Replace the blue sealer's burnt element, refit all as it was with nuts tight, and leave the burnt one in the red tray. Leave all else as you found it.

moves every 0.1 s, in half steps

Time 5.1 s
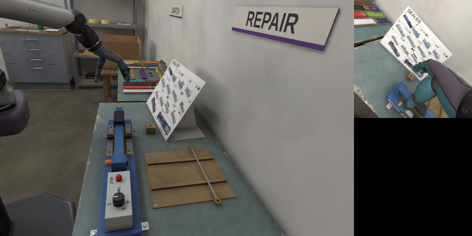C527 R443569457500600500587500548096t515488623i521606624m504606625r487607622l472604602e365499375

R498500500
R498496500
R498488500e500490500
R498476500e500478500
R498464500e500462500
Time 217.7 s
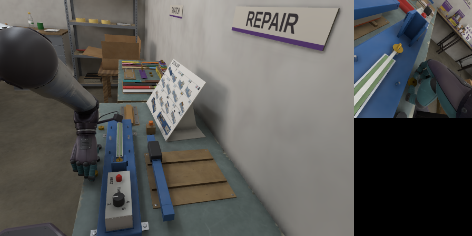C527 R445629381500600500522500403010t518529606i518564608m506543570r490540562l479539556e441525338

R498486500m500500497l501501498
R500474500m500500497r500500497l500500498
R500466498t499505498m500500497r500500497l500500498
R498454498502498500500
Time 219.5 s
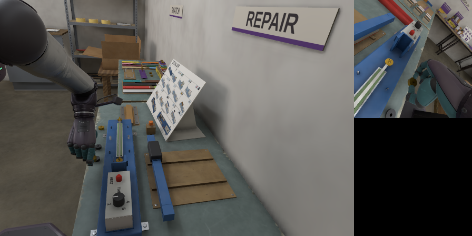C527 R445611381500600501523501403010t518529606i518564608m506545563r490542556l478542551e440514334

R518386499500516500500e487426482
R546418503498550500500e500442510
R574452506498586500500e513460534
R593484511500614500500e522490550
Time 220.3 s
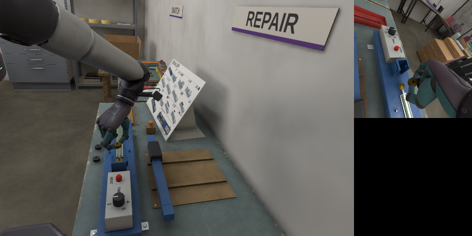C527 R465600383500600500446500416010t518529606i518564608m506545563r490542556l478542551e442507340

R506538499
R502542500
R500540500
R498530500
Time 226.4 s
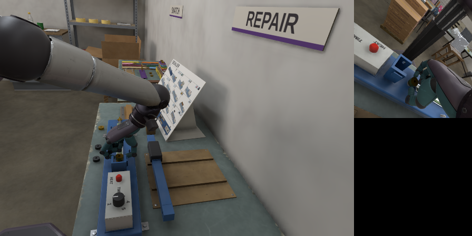C527 R468611383500600500403500477016t517525606i517569608m506543572r490540563l478540555e440521336

R504500523r500500502
R500498538r500500502l500500502
R498498540
R474498522i500496499
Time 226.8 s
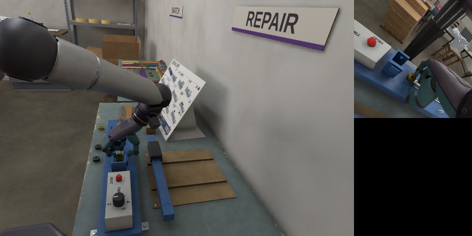C527 R469611387500600500403500477017t517525606i517571608m506543573r490540566l479538558e442522340

R447498500l500501501
R453498480i500499500m500500501
R478498470i500501500
R504500464
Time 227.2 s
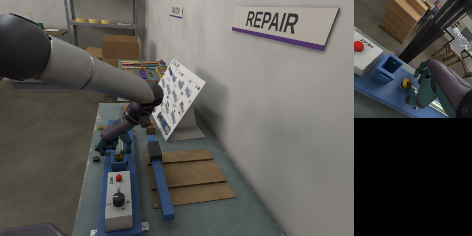C527 R463611386500600500403500477016t516525606i517568607m506543574r490540566l479539559e440520335

R511500457
R506500450t505499500e486502473
R504502448t508499500
R524504463t511501499
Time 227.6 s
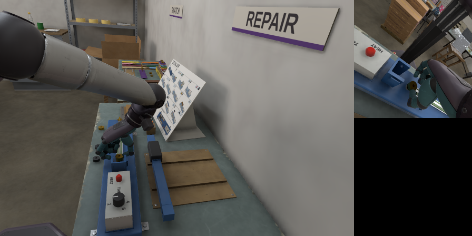C527 R465611382501600500403501476019t511522608i517569607m506543574r490540566l479539559e438520332

R544502491t507504497
R542498517t502502499
R517500531t498501500
R492500535
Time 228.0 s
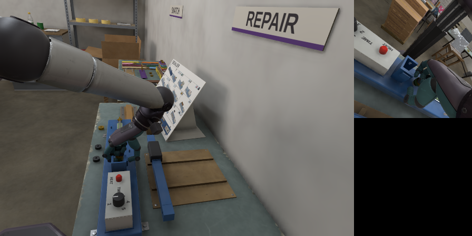C527 R470612381500600500403500477016t520525606i517569607m506543574r490540566l479539559e440521336

R485498540
R492498549t499500500
R495500546i499496500
R472500524
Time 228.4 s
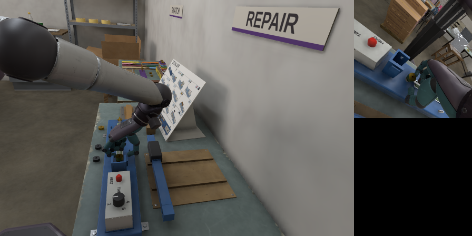C527 R469612387500600500403500477017t517525606i517571608m506543574r490540566l479539559e442522340

R445498499
R451498480
R480498471i500501499
R506500464
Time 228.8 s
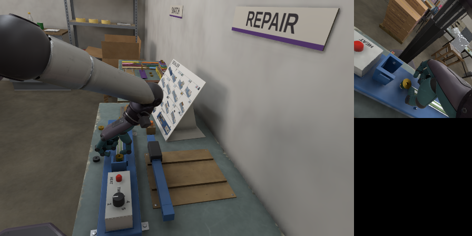C527 R462611386500600500403500477016t516525606i517568608m506543574r490540566l479539559e440520335

R513500458i500501500
R506500450
R502500448t508500500e484504471
R522502465t510502499
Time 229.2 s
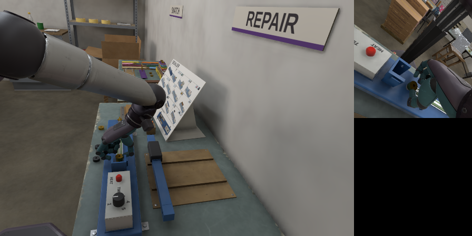C527 R465611381500600500403500476020t514522608i517569608m506543574r490540566l479539559e439520333

R544502491t507504498
R544500517t501502499
R518500529t498500500
R492500535
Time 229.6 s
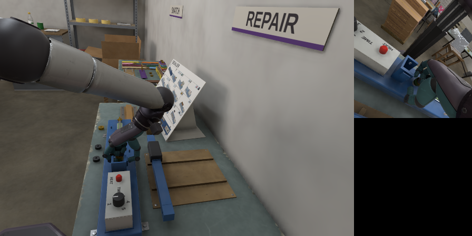C527 R471612381500600500403500477016t519525606i517570608m506543574r490540566l479539559e440522336

R485498540
R492498549t499500500
R495498544i499496499
R472500524i500495499
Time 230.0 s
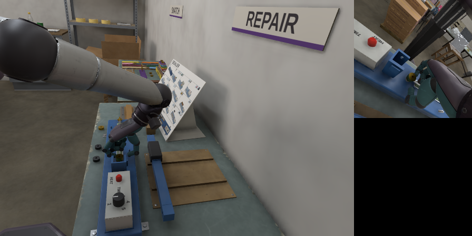C527 R469612386500600500403500477018t517525606i517572609m506543574r490540566l479539559e442522340

R445500499
R451498480i500500499
R478498470i500501500
R506498464
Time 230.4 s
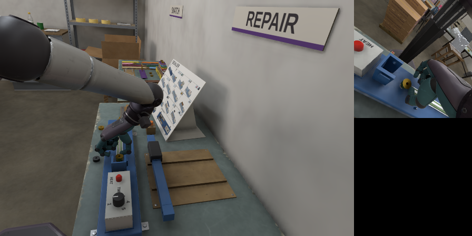C527 R462612386500600500403500477016t516525607i517569607m506543574r490540566l479539559e440521335

R513500458
R508500451
R504500448t508500500
R524502463t511501499
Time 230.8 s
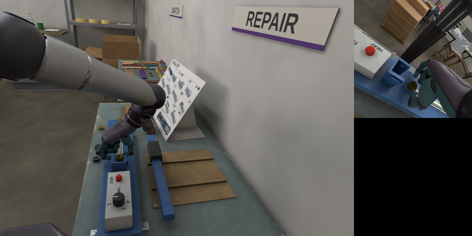C527 R465611381500600500403501476019t513522609i517569608m506543574r490540566l479539559e439520333

R544502489t508504497
R542500517t502502499
R518500529t498501500
R492498537t497500500
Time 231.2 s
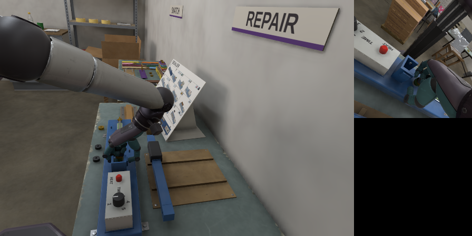C527 R470612381500600500403500477016t520525606i517569608m506543574r490540566l479539559e440521336

R485498540
R492498549e508512524
R497500544
R474498524i500496498
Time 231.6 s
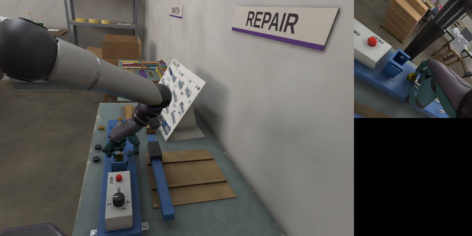C527 R469612387500600500403500477017t517525606i517571608m506543574r490540566l479539559e442522340

R445498499
R451498480i500499500
R478498470i500500501
R506500464i500501501
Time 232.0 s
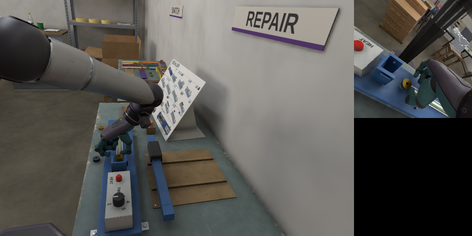C527 R463612386500600500403500477016t516525606i517568608m506543574r490540566l479539559e440521335

R511500457
R506500450
R504500448t508500501
R525502461t511501500
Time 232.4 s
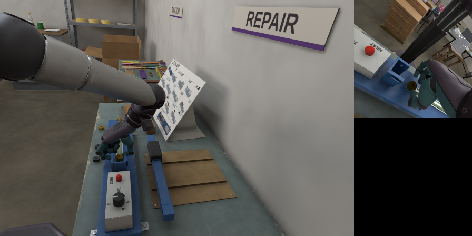C527 R465612381501600500403501476020t512521608i517569608m506543574r490540566l479539559e439520333

R545502487t509504498
R542500515t503502499
R517500531t499501500
R492500537t497500500
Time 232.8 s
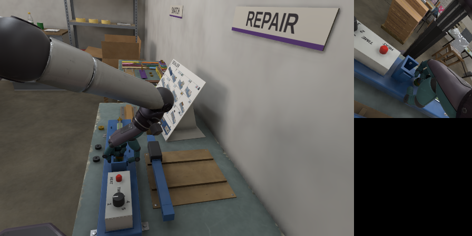C527 R470612381500600500403500477016t520525607i517569608m506543574r490540566l479539559e440521336

R484498538t497500500
R482498525
R481498505i499497499
R483498491i500496499
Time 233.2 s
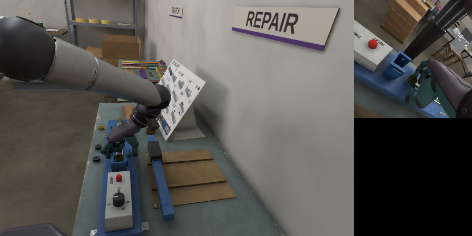C527 R468612385500600500403500477017t517525607i517570608m506543574r490540566l479539559e441521337

hold
Ri500499500
Ri500501500
hold
hold
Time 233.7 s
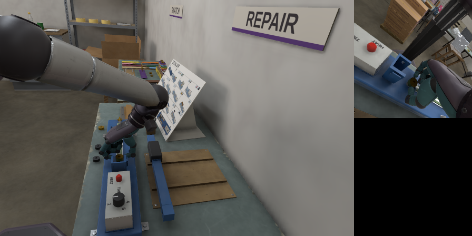C527 R467612384500600500403500477016t517525607i517569608m506543574r490540566l479539559e440521336

R511498494
R522500491
R517500505
R506500523
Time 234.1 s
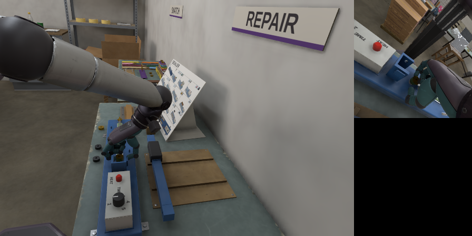C527 R469612383500600500403500477017t517525607i517572608m506543574r490540566l479539559e441521337

R502498537
R498500540i500496499
R472500524i500495499e497506495
R447500502i501495499
